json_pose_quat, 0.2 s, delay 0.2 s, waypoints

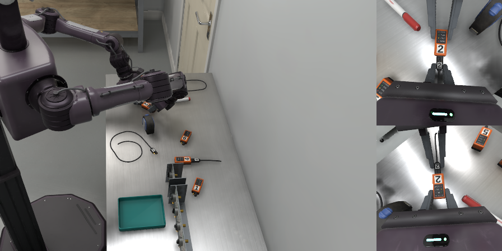R 559 -16 18, -21 53 -82, 93 37 0, 29. L 526 67 16, 17 -41 -89, -94 -35 -1, 17. Base. Camera -180 -1011 1182, 49 50 -71, 78 -62 10
{"right": {"position": [0.559, -0.016, 0.018], "rotation": [0.246, -0.538, -0.789, -0.166], "gripper": 0.029}, "left": {"position": [0.526, 0.067, 0.016], "rotation": [0.125, 0.799, -0.555, 0.192], "gripper": 0.017}, "base": [0.000, 0.000, 0.000]}

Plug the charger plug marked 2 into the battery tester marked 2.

{"right": {"position": [0.551, -0.002, 0.017], "rotation": [0.260, -0.528, -0.790, -0.169], "gripper": 0.000}, "left": {"position": [0.529, 0.054, 0.017], "rotation": [0.127, 0.804, -0.541, 0.211], "gripper": 0.000}}
